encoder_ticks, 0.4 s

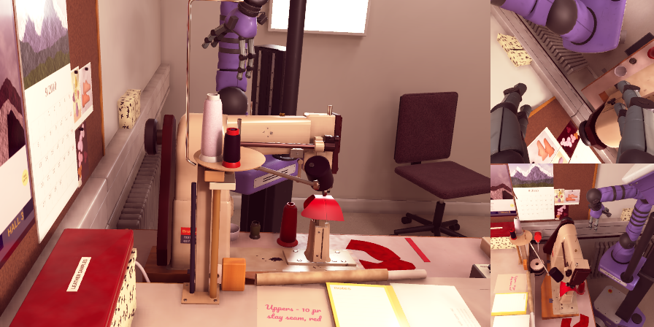R joints -51 -8 4 98 -16 112 -41, 237 144 1291, 0 -45 -89, -5 89 -45, 126, tips 18 -74 147, 18 74 147, -18 74 147, -18 -74 147. Torso joints 556. Camera 1263 1132 1515, -70 -62 -35, -67 74 5
1466,1952,2089,3168,1869,3321,1580,126,18,-74,147,18,74,147,-18,74,147,-18,-74,147,556

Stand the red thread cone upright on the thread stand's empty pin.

1441,1917,2139,3288,1912,3185,1676,104,18,-60,147,18,59,147,-18,59,147,-18,-59,147,556
